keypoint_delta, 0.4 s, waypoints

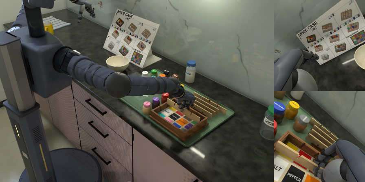R 229 888 1129, 3 100 0, 77 -3 64, 0, tips 15 39 124, 24 54 125, 6 54 125, -10 43 56, -22 42 51. L -302 626 1674, 0 100 0, -64 0 -77, 96, tips 15 12 123, 21 -106 124, 4 -106 125, -13 -107 122, -28 -104 102. Base. Camera 960, 0 57 82, 100 0 0

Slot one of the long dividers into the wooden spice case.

R499501499500500501500500501t501512496i498493498m500493497r500500500l501500500 L500500500 B500500500
